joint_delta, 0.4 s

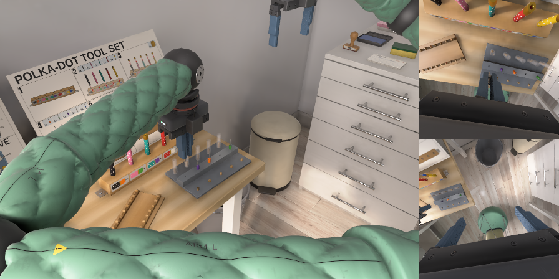R joints 93 34 -62 113 -75 116 -97, 636 -80 308, 0 0 -100, 0 -100 0, 110. L joints 103 57 -98 122 97 -89 68, 650 242 98, 0 0 -100, 7 -100 0, 7. Torso joints 442. Camera 108 635 620, 61 -53 -59, -65 -76 1

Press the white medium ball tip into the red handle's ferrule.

R499500499500499499499500 L530454515423537465488493 T501
